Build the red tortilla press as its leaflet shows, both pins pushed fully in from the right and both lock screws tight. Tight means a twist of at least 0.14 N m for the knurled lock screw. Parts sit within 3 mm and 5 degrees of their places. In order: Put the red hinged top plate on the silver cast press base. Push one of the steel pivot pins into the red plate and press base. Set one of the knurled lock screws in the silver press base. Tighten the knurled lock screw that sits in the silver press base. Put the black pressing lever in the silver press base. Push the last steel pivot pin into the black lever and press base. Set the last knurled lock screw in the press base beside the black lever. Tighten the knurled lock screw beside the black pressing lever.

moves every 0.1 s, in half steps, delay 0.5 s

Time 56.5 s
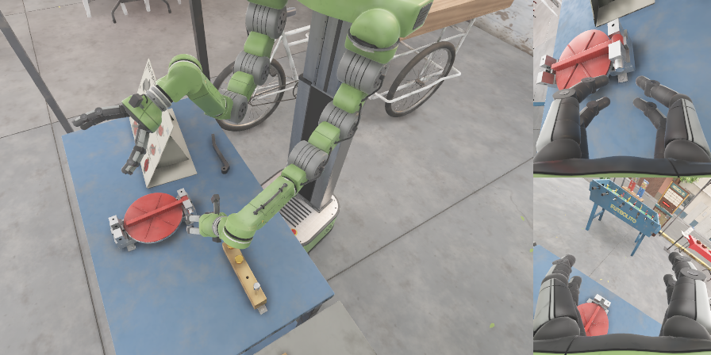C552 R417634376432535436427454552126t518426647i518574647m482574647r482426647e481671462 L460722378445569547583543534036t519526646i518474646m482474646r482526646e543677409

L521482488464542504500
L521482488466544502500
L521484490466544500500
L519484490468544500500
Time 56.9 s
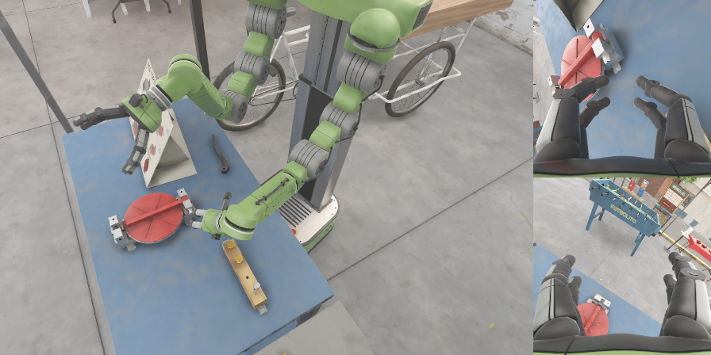C552 R417634376432535436427454552126t518426647i518574647m482574647r482426647e481671462 L466717374453579540584553495036t519526646i518474646m482474646r482526646e544676409

L519486490470546500500
Re498498502 L519486490470548498500e490504499
L519488492471548497500
L519490492473548495500
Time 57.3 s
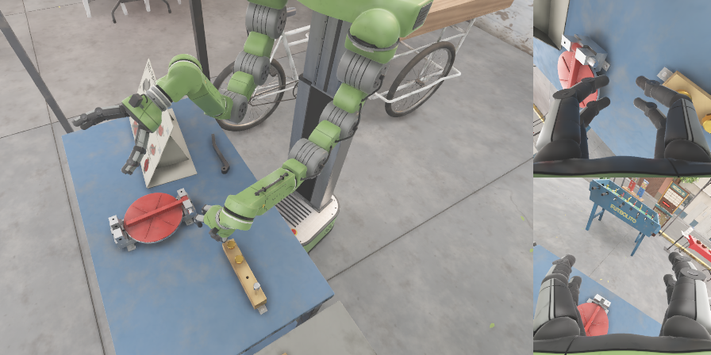C552 R417634376432535436427454552126t518426647i518574647m482574647r482426647e481671462 L470714370462587531574549454036t519526646i518474646m482474646r482526646e543675409

L519492492473548493500
L519494492475548493500
L517496492477550491500
L515500492479550490500e491492505
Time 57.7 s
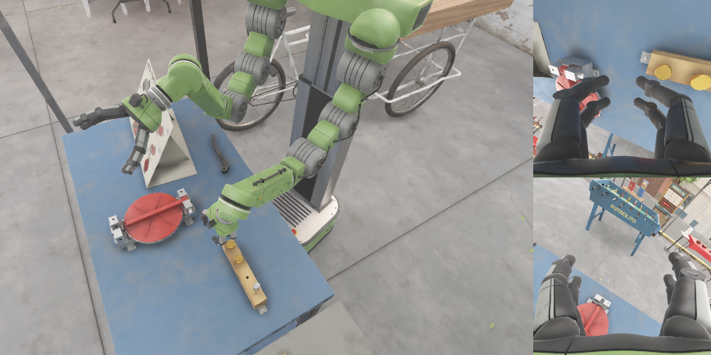C552 R417634376432535436427454552126t518426647i518574647m482574647r482426647e481671462 L475712367472594521552534421036t519526646i518474646m482474646r482526646e541675410

Re498500498 L515504492479550488500e493490509
L513512494483540490500e495498511
L508522499489526493500
L504518500496512496500
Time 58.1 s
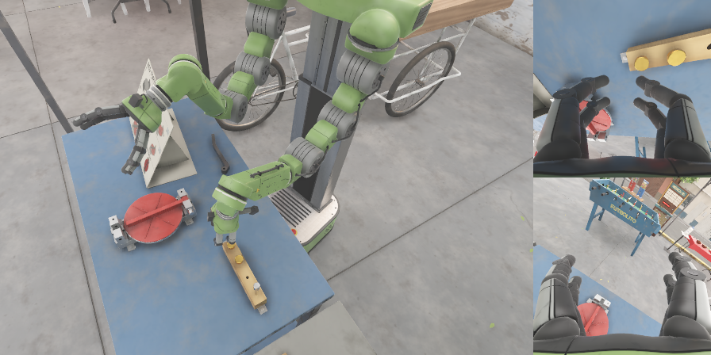C552 R417634376432535436427454552126t518426647i518574647m482574647r482426647e481671462 L479711364482598511520515403036t519526646i518474646m482474646r482526646e540676411

L502510502498504498500
L502500502
hold
hold
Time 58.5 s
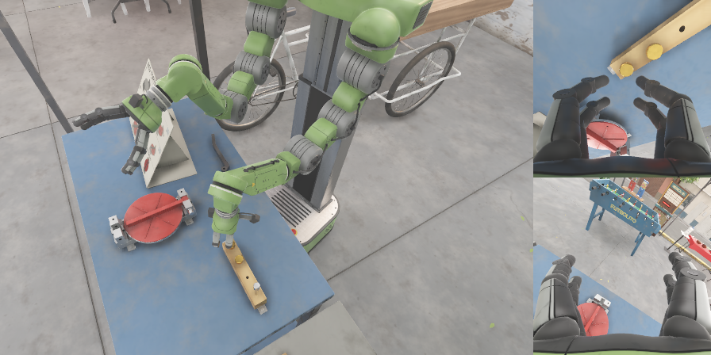C552 R417634376432535436427454552126t518426647i518574647m482574647r482426647e481671462 L482713362492600502487501401036t519526646i518474646m482474646r482526646e539675413

hold
L500508500
L498520498
L496526498
L498528500
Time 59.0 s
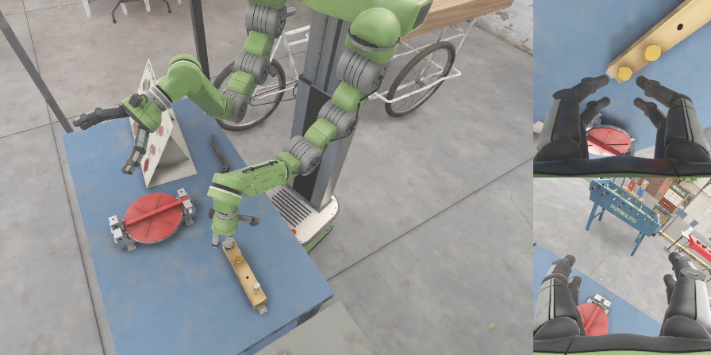C552 R417634376432535436427454552126t518426647i518574647m482574647r482426647e481671462 L483715362493600501483500401036t519526646i518474646m482474646r482526646e539677413

L498526502
L500522502500500502500
L500516502
L500510504
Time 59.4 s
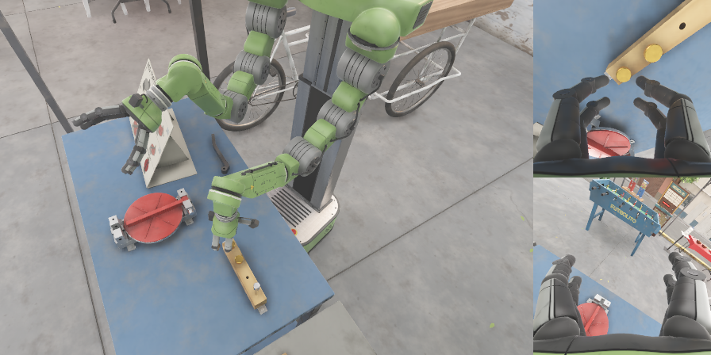C552 R417634376432535436427454552126t518426647i518574647m482574647r482426647e481671462 L482718361493600501484500401036t519526646i518474646m482474646r482526646e539677413

hold
hold
L500498502
Lt500495500i500505500m500505500r500495500
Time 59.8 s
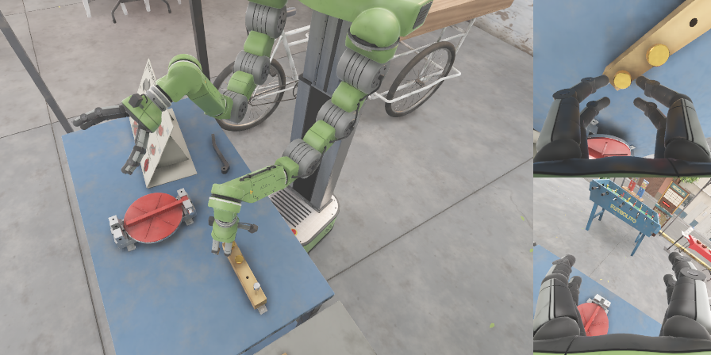C552 R417634376432535436427454552126t518426647i518574647m482574647r482426647e481671462 L482724361493600502484500401036t519526646i518474646m482474646r482526646e539680413

Lt500490500i500511500m500511500r500489500
Lt500489500i500512500m500512500r500488500
Lt500497500i500505499m500505499r500495499
Lt500490495i500516493m500515493r500485493
Lt500479490i500531484m500527485r500473485
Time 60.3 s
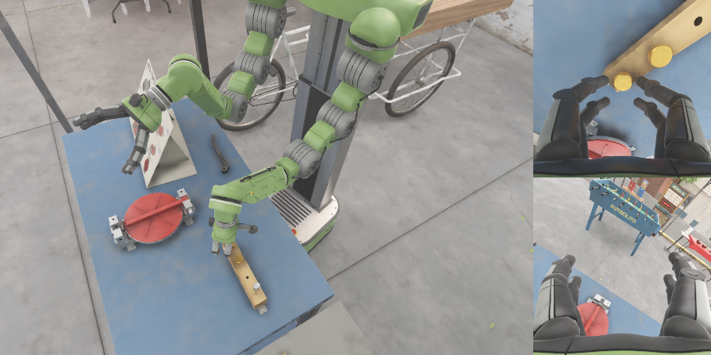C552 R417634376432535436427454552126t518426647i518574647m482574647r482426647e481671462 L482725361492600502484500401036t519526646i518474646m482474646r482526646e539681414

Lt500473485i500537478m500532480r500468480
Lm500523486r500477486
Lt500472485i500539477m500525485r500475485
Lt500473486
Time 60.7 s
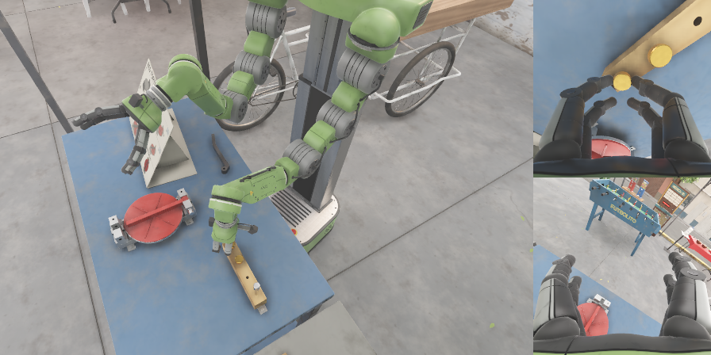C552 R417634376432535436427454552126t518426647i518574647m482574647r482426647e481671462 L482725361492600502484500401022t519519647i518481647m482485646r482515646e539681414

hold
hold
R497482506 L500486502
R491466513 L500474502
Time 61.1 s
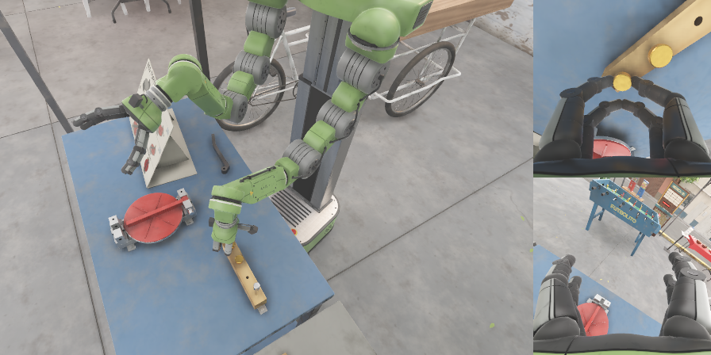C552 R417634376432535436427454552126t518426647i518574647m482574647r482426647e481671462 L482725361492600502484500401018t519517645i518482646m482495641r482505641e539681414

R479450527500502498500 L500462504500488500500
R464444540 L499454506500474500500
R455444550 L495456511500460498500
R452450552 L492464517500448498500
R450454554 L488470520500442500500
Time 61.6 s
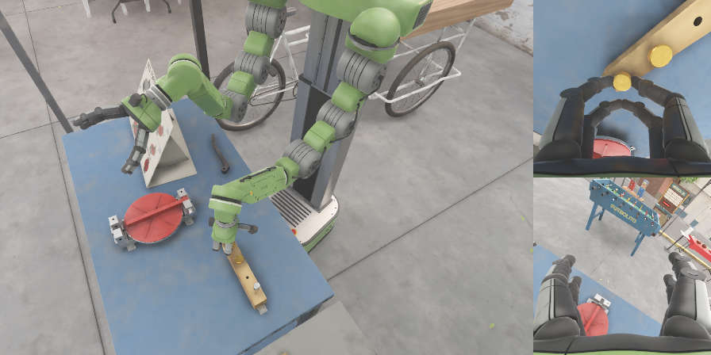C552 R416633377432535436427454552126t518426647i518574647m482574647r482426647e480670462 L481724361492600502484500401018t519517645i518483646m482495641r482505641e539680413

R452456552 L486474522502442500500
R461464543500498502500 L486476522502442500500
R473476531 L485478524500442500500
R488490516 L483482526500442500500
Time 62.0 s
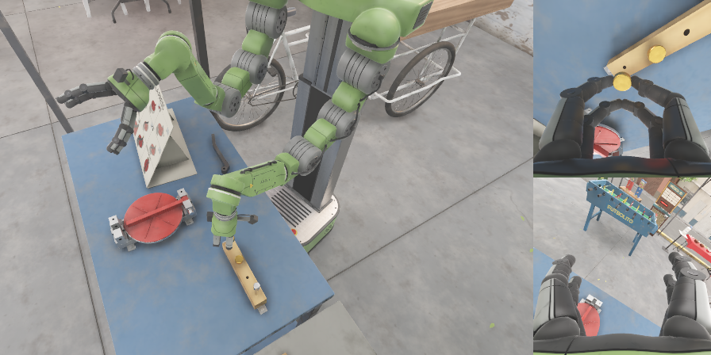C552 R409622384432536436428455552126t518426647i518574647m482574647r482426647e474663461 L481716362492600500502500400018t519517645i518483646m482495641r482505641e539676414

R499494506 L483484526502442500500
L483484526502442500500e487484508
R502498502 L483486526500442500500e483490510
Re496504496 L483486526500442500500e485480510
